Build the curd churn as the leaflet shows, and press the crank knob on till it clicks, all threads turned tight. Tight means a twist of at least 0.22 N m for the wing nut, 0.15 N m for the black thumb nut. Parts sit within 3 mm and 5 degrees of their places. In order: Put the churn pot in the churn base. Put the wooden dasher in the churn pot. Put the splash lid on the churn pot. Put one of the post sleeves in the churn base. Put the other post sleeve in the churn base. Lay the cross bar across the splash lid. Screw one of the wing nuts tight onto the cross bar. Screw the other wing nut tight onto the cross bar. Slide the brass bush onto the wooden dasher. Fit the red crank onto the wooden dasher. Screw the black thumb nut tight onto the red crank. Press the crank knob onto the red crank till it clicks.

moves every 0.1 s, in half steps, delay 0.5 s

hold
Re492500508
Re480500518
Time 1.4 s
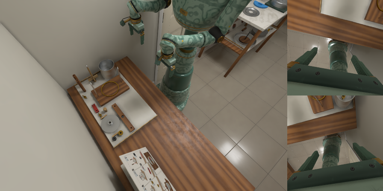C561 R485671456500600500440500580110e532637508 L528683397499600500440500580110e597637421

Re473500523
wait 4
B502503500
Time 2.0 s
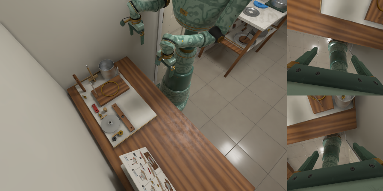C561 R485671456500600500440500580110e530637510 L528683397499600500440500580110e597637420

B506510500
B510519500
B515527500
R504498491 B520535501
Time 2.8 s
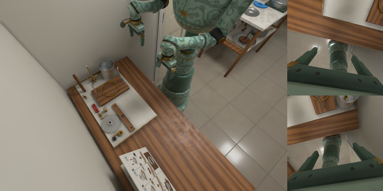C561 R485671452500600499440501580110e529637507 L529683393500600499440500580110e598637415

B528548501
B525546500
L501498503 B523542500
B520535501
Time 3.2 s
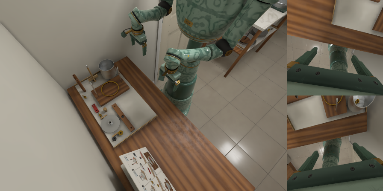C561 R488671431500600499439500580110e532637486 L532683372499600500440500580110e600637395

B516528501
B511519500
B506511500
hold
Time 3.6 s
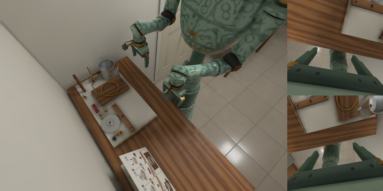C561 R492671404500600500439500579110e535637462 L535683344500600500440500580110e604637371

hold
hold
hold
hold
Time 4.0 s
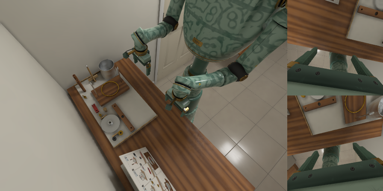C561 R494671391500600500439500579110e537637448 L537683332499600500440500580110e606637357

hold
L496496500499500502500
L482484501500502504500
L465470501501504509500e484492481
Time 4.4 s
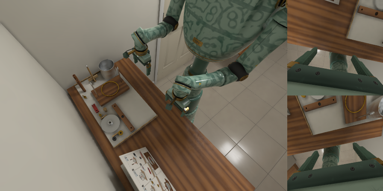C561 R494671392500600499439500579110e537637447 L538683333499600500440500580110e606637356

L451458499499506513500e481488466
L436442497498510516500e473482461
L426428502498512521500e465476453
L421414508499514523500e462468445
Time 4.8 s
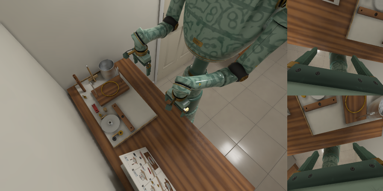C561 R494671391500600500439500579110e537637447 L537683332499600500440500580110e606637356

L420402515500518522500e458460439
L423392518500520522500e454450433
L433388522501520520500e456440430
L445388527499522517500e456428428
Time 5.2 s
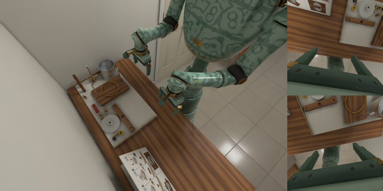C561 R494671391500600500439500579110e537637447 L526673332490599499444495583110e601634350

L460390529497522512500e458416429
L476394527497520507500e464406431
L490400524497518501500e470396431
L506412518497514497500e477390436
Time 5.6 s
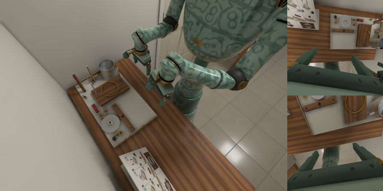C561 R494671391500600500439500579110e537637447 L507649335471596500459487590110e591625337

L520418508497510492500e488384441
L532426500496504488500e495380450
L542432492496498483500e504380458
L550436484497494481500e515380465
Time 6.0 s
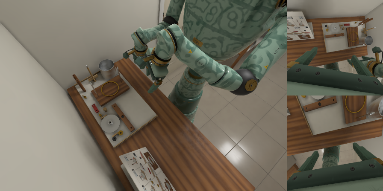C561 R494671391500600500439500579110e537636447 L499628341465593502473487595110e582607321

L554440479498488480500e523384471
L557444476499482480500e527394481
L558446474501478483500e537400485
L558448474501476483500e541406491
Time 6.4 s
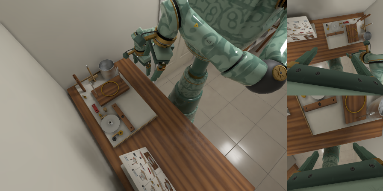C561 R494671391500600500439500579110e537637447 L504609343471596501479493598110e579582308

L555450477502476484500e540416497
L551454482504476486500e541428500
L547460487505478489500e539440501
L541464489506480492500e536450502
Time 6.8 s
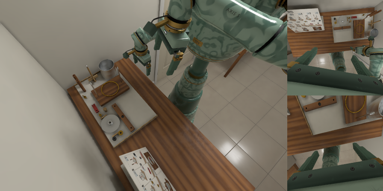C561 R494671391500600500439500579110e536636447 L516596338485599497468498595110e584557302

L532470491505482493500e529462503
L524478495504486495500e522470505
L516484498502490496500
L511490500
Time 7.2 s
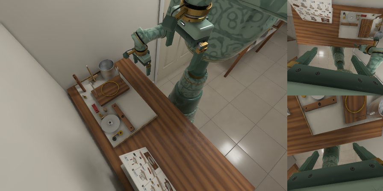C561 R494671391500600500439500579110e537637447 L528586333495600497451501587110e593539301

L504496500501498498500
hold
hold
hold
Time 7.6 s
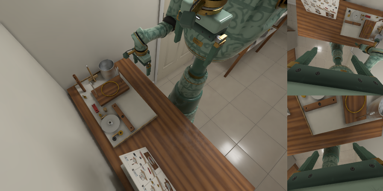C561 R494671391500600500439500579110e536637447 L534580331499600500441500581110e600530301

R500498500
R497494492497496501500
R493486480497492503500e480494496
R488476467496488505500e466490494
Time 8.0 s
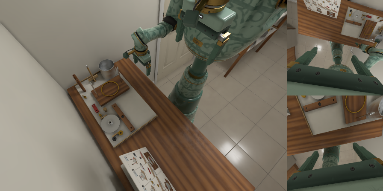C561 R494671391500600500439500579110e537637447 L535580331500600500439500579110e601529301

R482466456493482506500e452484491
R480460449491478507500e439478490
R479454446492474508500e428468492
R478450450494472508500e417458492
R473450456498472510500e412448494
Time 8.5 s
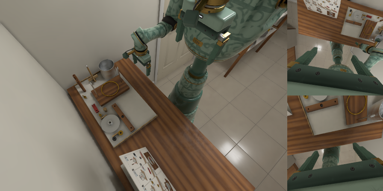C561 R493670389499600498437501577110e535636447 L535579331500600500439500580110e601529301

R468452467502472510500e406436496
R459452483508476508500e404422501
R449456503510482506500e406412507
R437454522513488505500e411402515
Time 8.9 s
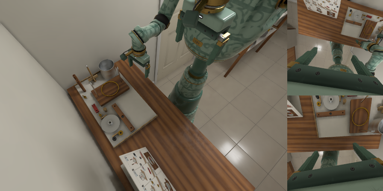C561 R489661378494600493425500566110e521631444 L535580331500600500439500580110e601529301

R427452539516496502500e420394521
R416448556516506502500e428388528
R409444573517514501500e439386538
R407438583513522499500e452386543
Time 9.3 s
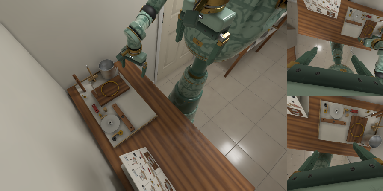C561 R482651371488599494413493549110e501617443 L535580331500600500439500580110e601529301

R410432593508530497500e463386552
R416430597504536495500e476394557
R423428598500538496500e487410557
R436430592495538496500e497422559 Le500500500
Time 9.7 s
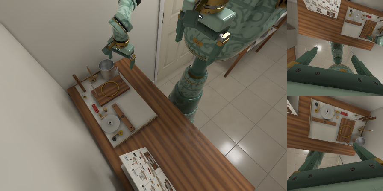C561 R468642377485599503412485544110e484594448 L535580331500600500439500580110e601529301

R444434589492538494500e503430560
R454442580489536495500e508440555
R464448572487534495500e510452550
R473456560487528495500e512464544
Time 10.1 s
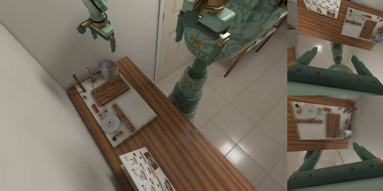C561 R446626398488598515424482562110e475570459 L535580331500600500439500580110e601529301

R478466547490522498500e511472535
R485474535492518499500e510480528
R493484523494512498500e505488515
R497492512498506499500
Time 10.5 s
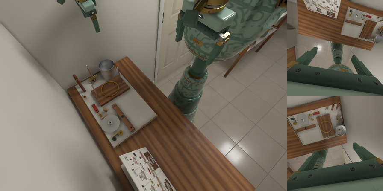C561 R433612418496599510444489582110e475554472 L535579331500600500439500580110e601529301

R498496504
R500500500500500500500
hold
hold
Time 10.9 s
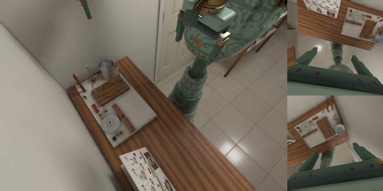C561 R428605428499600502458498591110e478548480 L535579331500600500439500580110e601529301

hold
hold
R502498501
hold
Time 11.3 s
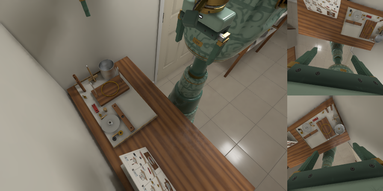C561 R427603431500600500462500593110e478547481 L535580331500600500439500580110e601529301

R502498501
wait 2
R502500501 L502500501
R502506501e499514502 L502506501e503502503
R502518501e499528502 L502518501e503508503
R502526501e499538502 L500526500e503518503
R500534500e499546502 L499534502e503528503
R500544500e497556501 L502544501e501536503
R500550500e497556503 L502550501e502538501
R502550501e499552502 L500548500e500538500
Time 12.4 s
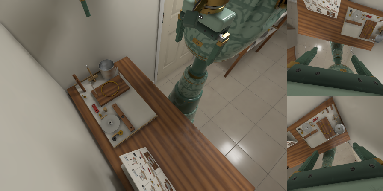C561 R427604430500600500462500593110e478548482 L535580331500600500439500580110e601529302

R502542501e499546502 L500542500e502538501
R500540500e499548502 L502542501e502538501
R500538500e499546502 L502540501e502538501
R502540501e499544502 L502538501e502538501
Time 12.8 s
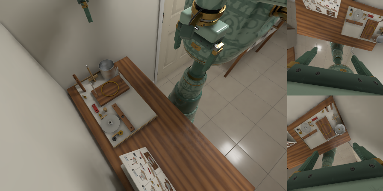C561 R427612430500600500462500593110e478559482 L535588331500600500439500580110e601535302

R502542501e499546502 L502540501e502538501
R500544500e499548502 L500542500e500540500
R500538500e498544499 L500538500e500538500
R500538500e499544502 L500540500e502536501
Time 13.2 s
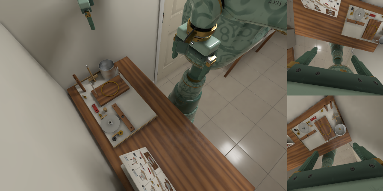C561 R427622430500600500462500593110e477570482 L535599331500600500439500580110e601544303

R502538501e499544502 L502538501e502536501
R502538501e499544502 L502538501e500538500
R502538501e499544502 L502538501e501538498
R500540500e497544501 L500540500e501536498
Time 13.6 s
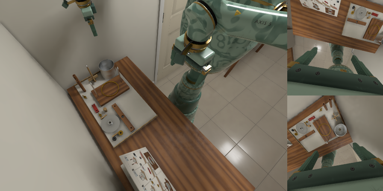C561 R427631430500600500462500593110e477580482 L535607331500600500439500580110e601552303

R500536500e497540501 L500536500e500534500
R500534500e499540502 L500534500e500534500
R502536501e499544502 L502536501e500536500
R502538501e499544502 L502538501e500536500
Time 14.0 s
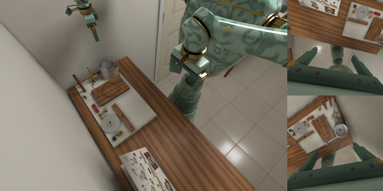C561 R427640430500600500462500593110e477590483 L535616331500600500439500580110e601561303

R502540501e497544501 L502540501e501536498
R502536501e497542501 L502536501e501534498
R500526500e497538501 L502528501e502530501
R500516500e497530501 L502516501e503522503
